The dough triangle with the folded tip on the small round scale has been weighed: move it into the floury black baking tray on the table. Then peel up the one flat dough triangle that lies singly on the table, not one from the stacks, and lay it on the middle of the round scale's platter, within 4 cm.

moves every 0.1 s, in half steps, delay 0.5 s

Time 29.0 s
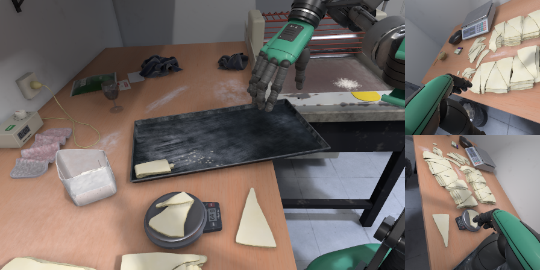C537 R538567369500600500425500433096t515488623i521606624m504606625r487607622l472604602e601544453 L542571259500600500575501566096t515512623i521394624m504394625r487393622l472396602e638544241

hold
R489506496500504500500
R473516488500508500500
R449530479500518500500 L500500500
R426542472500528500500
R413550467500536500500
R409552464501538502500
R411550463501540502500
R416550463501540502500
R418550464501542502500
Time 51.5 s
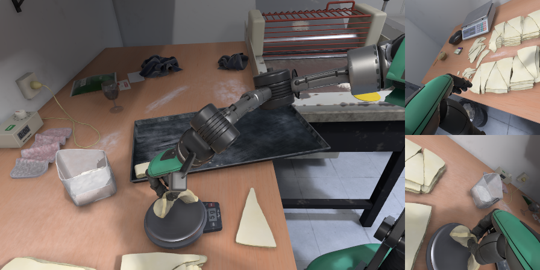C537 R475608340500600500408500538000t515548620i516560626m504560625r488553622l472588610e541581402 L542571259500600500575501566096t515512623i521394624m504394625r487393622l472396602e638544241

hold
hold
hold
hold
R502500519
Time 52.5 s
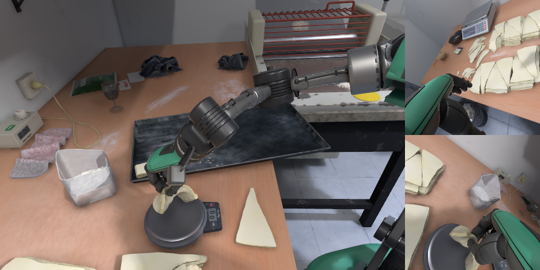C537 R475606341500600500408500538000t515548620i516561626m504559625r488553622l472588610e541580402 L542571259500600500575501566096t515512623i521394624m504394625r487393622l472396602e638544241

R501500609499502498500
R502500611
R502500611e557384558
R500500612500500500500e559394544
R500500612e555414530
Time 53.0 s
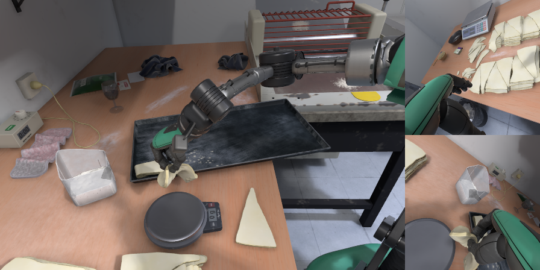C537 R475607362500600500407500538000t515548620i516561626m504559625r488553622l472588610e546573419 L542571259500600500575501566096t515512623i521394624m504394625r487393622l472396602e638544241

R500500612e552430523
R501502609
R500506607
R502524602
R502544587
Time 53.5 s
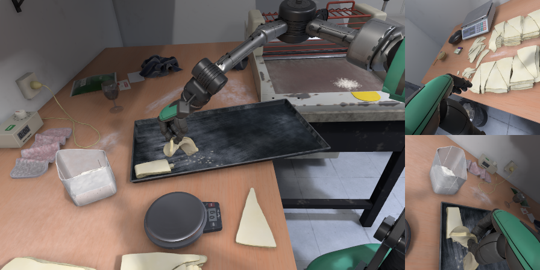C537 R475608386501600500408501538000t515548620i516561626m504559625r488553622l472588610e560548436 L542571259500600500575501566096t515512623i521394624m504394625r487393622l472396602e638544241

R501566546
R502576504
R505568478
R510548474501500502500
R511532475
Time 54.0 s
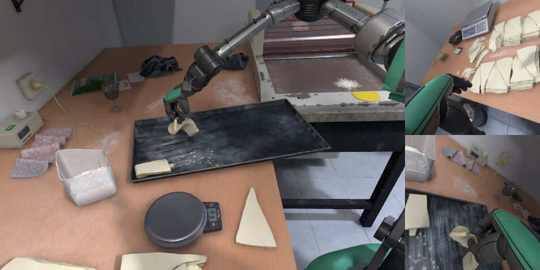C537 R475611416501600500408501538000t515548620i516561626m504559625r488553622l472588610e571535440 L542571259500600500575501566096t515512623i521394624m504394625r487393622l472396602e637544241

R509522481
R505512487
hold
R501500497
hold
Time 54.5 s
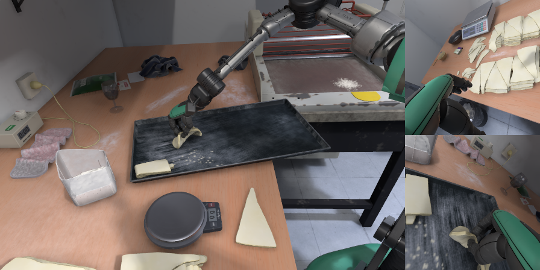C537 R476627416501600500408501538000t515548619i516561626m504559625r488553622l472588610e567539440 L542571259500600500575501566096t515512623i521394624m504394625r487393622l472396602e638544241

Rt504520489i504477491m501492496
Rt502506497i504487495m500501499r499509502l501501500
R502498499t498477505i501513500m500519501r498522502l501504499
R504496498t496457505i497529500m500525501r499531501l501504498
R506494499t498453503i499534499m500527500r500529498l500504499
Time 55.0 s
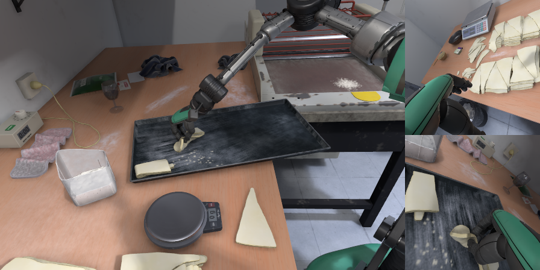C537 R477629414500600500408500538000t515548619i516561626m504559625r488553622l472588610e566540440 L542571259500600500575501566096t515512623i521394624m504394625r487393622l472396602e637544241

R508494499t499472500i500521499m500517500r500517498l500502499
R507492497t500491499i500507499m500508499r501509498
R507490497l500501500
R507484497l501500500
R507470497l500501500
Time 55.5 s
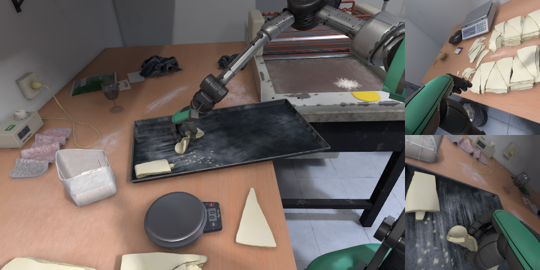C537 R477629414500600500408500538046t515518625i521580627m504580626r486579624l472592608e567540440 L542571259500600500575501566096t515512623i521394624m504394625r487393622l472396602e638544241

R508456494
R513436485500498500500
R521422473500496500500
R532424450500492500500
R540440429499490498500
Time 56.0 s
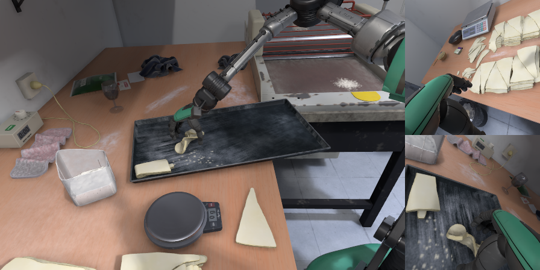C537 R479626413500600500408500538075t515501624i521592625m504592625r487593621l473593608e568538440 L542571259500600500575501566096t515512623i521394624m504394625r487393622l472396602e637544241

R545466414499490498500
R545486405499490498500
R546500403500488500500
R546506403500486500500
R548508402500486500500
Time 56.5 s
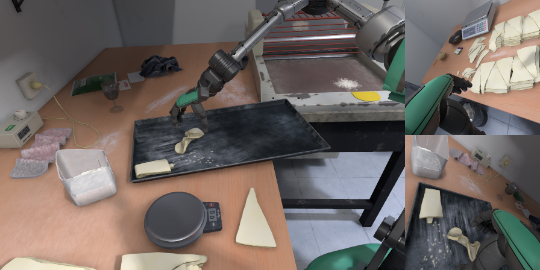C537 R485610405500600500406500535075t515501624i521592625m504592625r487593621l472595607e574531441 L542571259500600500575501566096t515512623i521394624m504394625r487393622l472396602e637544241

R548508402499488498500
R548508402499488498500
R546508403499488498500
R547512404500488500500
R549518405500488500500
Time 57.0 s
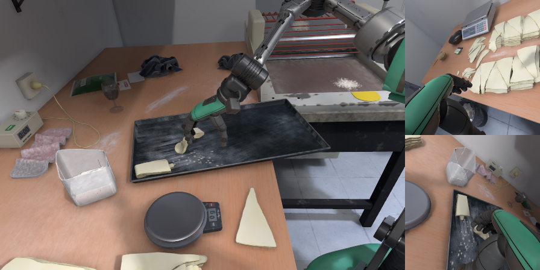C537 R497607382500600501403500525075t515501624i521592625m504592625r487593621l472595607e572532440 L542571259500600500575501566096t515512623i521394624m504394625r487393622l472396602e637544241

R548524408499490498500
R544530417499490498500
R533528437
R524520456500496500500
R513510476
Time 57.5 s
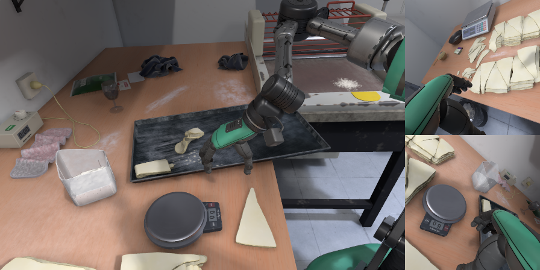C537 R509610357500600501401500515075t515501624i521592625m504592625r487593621l472595607e560546436 L542571259500600499575501566096t515512623i521394624m504394625r487393622l472396602e637544241

R506504493500498500500
hold
R501500502
R502502499
R505516498
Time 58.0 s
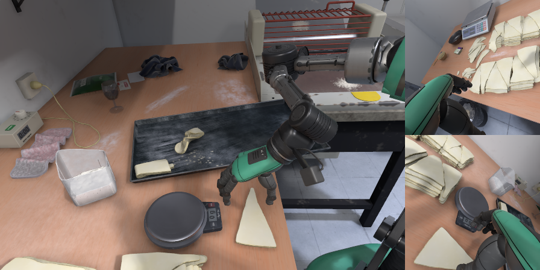C537 R518616341501600500400501509075t515501624i521592625m504592625r487593621l472595607e550573424 L542571259500600500575501566096t515512623i521394624m504394625r487393622l472396602e637544241

R512534497
R514554498500502500500
R514562498
R511556500
R506540499e502506499
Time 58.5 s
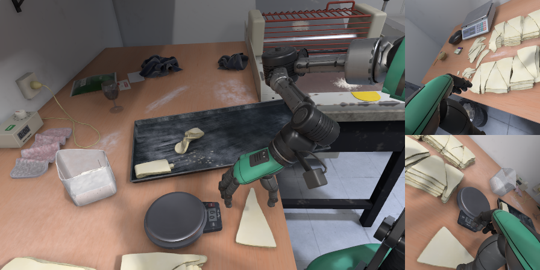C537 R519616341501600500400501508075t515501624i521592625m504592625r487593621l472595607e550575424 L542571259500600500575501566096t515512623i521394624m504394625r487393622l472396602e638544241

R502528499
R500524500
R502516499500500500500
R503516501m500501501
hold
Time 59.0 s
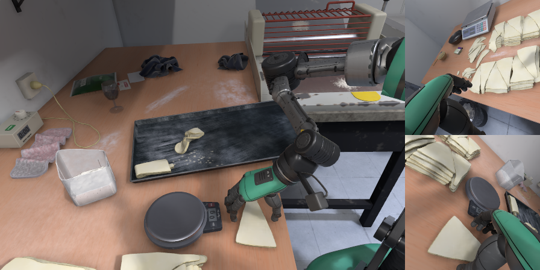C537 R522629340501600500400501509075t515501624i521592625m504592625r487593621l472595607e551579423 L542571259500600500575501566096t515512623i521394624m504394625r487393622l472396602e638544241

Rm501501501
Rt500504500i500497500m501497501r500497500l500498501
R501512502t500506500i500495500m500495501r500494500l500496502
R501508502l500496502
Rt500507500i500494500r500494500l500496501
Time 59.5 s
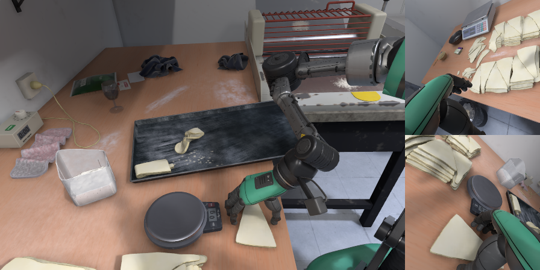C537 R521631340500600500400500510075t515502624i521592625m504592625r487593621l472595607e551579423 L543571259499600500575501566096t515512623i521394624m504394625r487393622l472396602e638544241

R503508501t500507500i500494500m500495500r500495500l501495501
Ri500494500r500495500l500497500
Rt500507500i500494500m501500500r500495500l500500499
Rr500495500l499503498
Rt500507500i500494500r500495500l499503498
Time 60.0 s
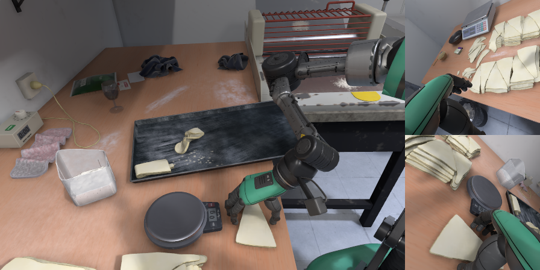C537 R521631340500600500400500510071t515503624i521589625m504591625r487588621l472591609e551579423 L543571259499600500575501566096t515512623i521394624m504394625r487393622l472396602e638544241

Rr500495500l499504498
Rt500506500r500495500l499506498
Rt500506500i500495500r500495500l499508498
Rr500495500
Rt500506500i500495500r500495500
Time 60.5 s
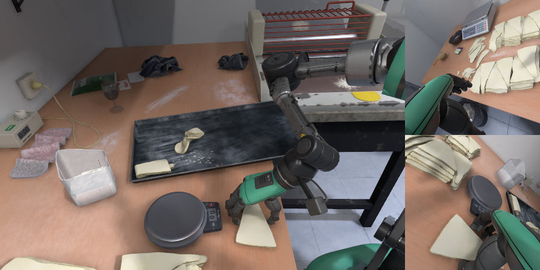C537 R521631340500600500400500510064t515508624i521585625m504589625r488579621l474582611e551579423 L543571259499600500575501566096t515512623i521394624m504394625r487393622l472396602e638544241

Ri500495500r500496500
Ri500499500r500495500
Rr500495500
Rt501502500m500499500r500505501
Rt501516499i500491500m500495500r500514500
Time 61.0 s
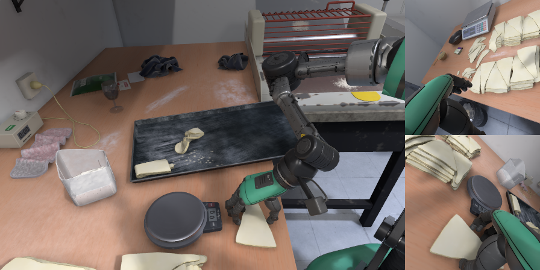C537 R522631340500600500400500510060t514511624i521584625m504590625r488571621l472589609e551579423 L543571259499600500575501566096t515512623i521394624m504394625r487393622l472396602e638544241

Rt503530495i500484499m500491500l500499500
Rt504540489i500478497m500489499r500507499
Rt503532488i499477495m500488498r500497500l500498501
Rt502520491i499479495m500488498r500492500l500497501
Rt501510497i500485497m500489499r500490500l500498501
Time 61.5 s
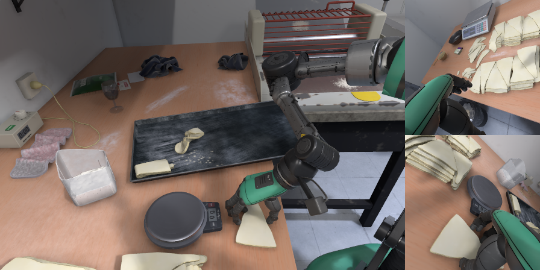C537 R522631340500600500400500510059t514512624i521584625m504590625r488567622l472590609e551579423 L543571259499600500575501566096t515512623i521394624m504394625r487393622l472396602e638544241

Rt501508498i500486497m500492499r500491500
Rt501509497i500485496m500494500r500493500l500501500
R502506499t501511495i499483494m500495499r500494500l500501500
Rt501512494m500495499
Ri499482494r500497500l500501500
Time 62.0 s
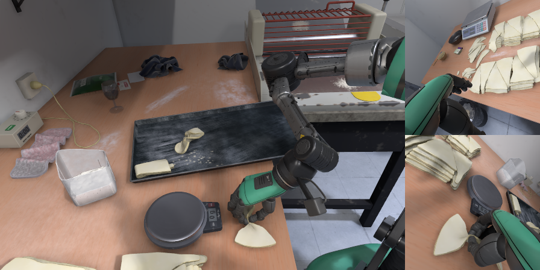C537 R521632340500600500400500510001t518551615i520563623m505572623r488574622l472587610e551579423 L542571259500600500575501566096t515512623i521394624m504394625r487393622l472396602e637544241

Rt501512494m500496499r500498500
Rt501513494i500481494r500498500
Rr500498500
Rt502514493i500480493m500496499r500498500
Rm500495499r500498500
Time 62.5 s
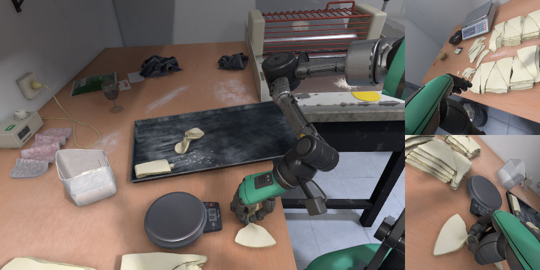C537 R521631340500600500400500510000t517552616i520563624m504565623r488564622l472588610e551579423 L543571259499600500575501566096t515512623i521394624m504394625r487393622l472396602e638544241

Rt501515492
Ri499479492r500498500
hold
Rm500495498
hold
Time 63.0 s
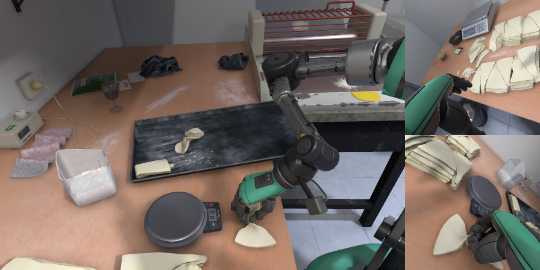C537 R521631340499600500400499510000t518552617i520563625m504564623r488562622l472588610e551579423 L543571259499600500575501566096t515512623i521394624m504394625r487393622l472396602e638544241

hold
L498500501
hold
hold
hold
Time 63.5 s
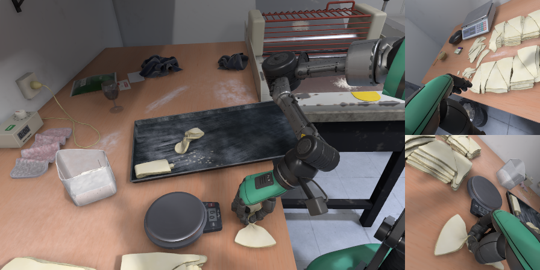C537 R521631339499600500400499509000t517552617i519563625m504562623r488560622l472588610e551579423 L543571259499600500575501566096t515512623i521394624m504394625r487393622l472396602e638544241

hold
hold
hold
hold
hold
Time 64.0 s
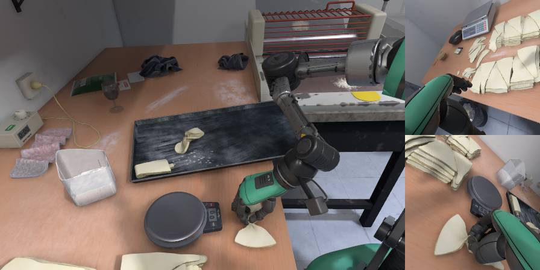C537 R521631339499600500400500509000t517552617i519563625m504562623r488560622l472588610e551579423 L543571259499600500575501566096t515512623i521394624m504394625r487393622l472396602e638544241

hold
hold
hold
hold
hold
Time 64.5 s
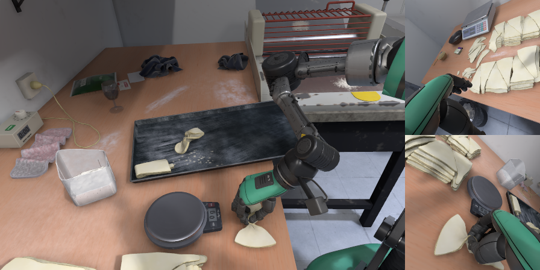C537 R521631339499600500400500509000t517552617i519563625m504562623r488560622l472588610e551579423 L543571259499600500575501566096t515512623i521394624m504394625r487393622l472396602e638544241

hold
hold
hold
hold
hold
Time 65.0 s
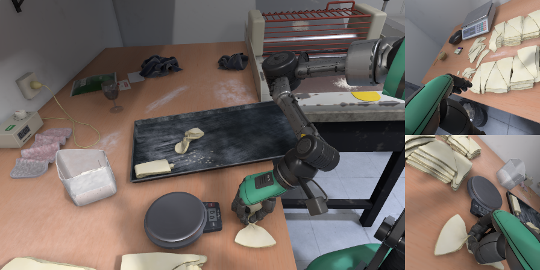C537 R521631339499600500400500509000t517552617i519563625m504562623r488560622l472588610e551579423 L543571259499600500575501566096t515512623i521394624m504394625r487393622l472396602e638544241

hold
hold
hold
hold
hold
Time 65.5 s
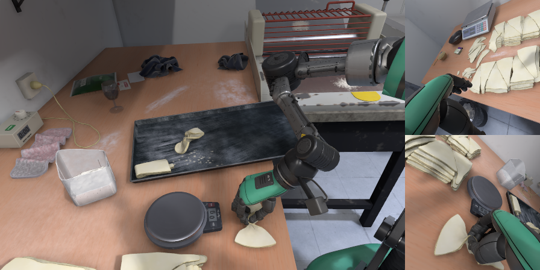C537 R521631339499600500400500509000t517552617i519563625m504562623r488560622l472588610e551579423 L543571259499600500575501566096t515512623i521394624m504394625r487393622l472396602e638544241

hold
hold
hold
hold
hold
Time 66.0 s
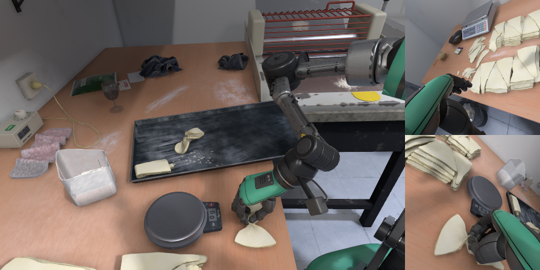C537 R521631339499600500400500509000t517552617i519563625m504562623r488560622l472588610e551579423 L543571259499600500575501566096t515512623i521394624m504394625r487393622l472396602e638544241

hold
R501496502
R502482504
R502462504i501478492
R501444506t502516492
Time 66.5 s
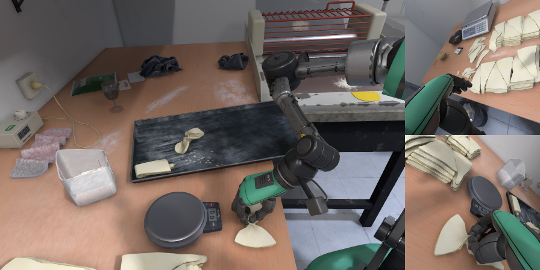C537 R521631339499600500400500509000t517552617i519563625m504562623r488560622l472588610e551579423 L543571259499600500575501566096t515512623i521394624m504394625r487393622l472396602e638544241

R502426514r500499500
R503416525t502516491
R502418539t502516490i500476491m500495498r500498500
R503428545
R505446540
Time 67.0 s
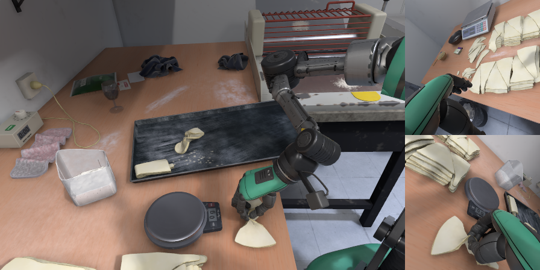C537 R522626340500600500400500509000t517552618i519563626m504562623r488560622l472588610e550578423 L542571259500600500575501566096t515512623i521394624m504394625r487393622l472396602e638544241

R504464529t502517490
R500482515497502499500
Rm501495498
R500500500500500500500
hold
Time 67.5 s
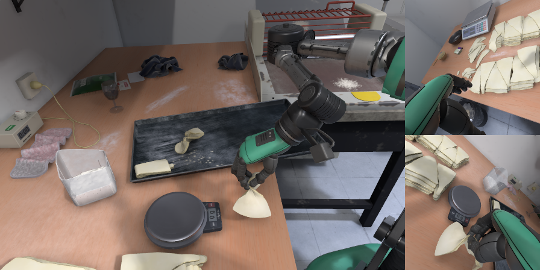C537 R522609347500600501400500509000t517552618i520564626m504562623r488558622l472588610e553562430 L542571259500600500575501566096t515512623i521394624m504394625r487393622l472396602e638544241

hold
hold
R482494495500492500500
R462492489500484500500
R442488484500474500500
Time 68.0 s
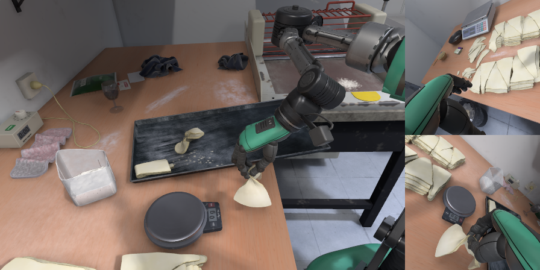C537 R523604351500600500400500510000t517552618i520563626m504562623r488558622l472588610e557552434 L542571259500600500575501566096t515512623i521394624m504394625r487393622l472396602e638544241

R434488479500466500500
R431486478500462500500
R434486479500462500500
R435486481498462501500
R436486480498462501500
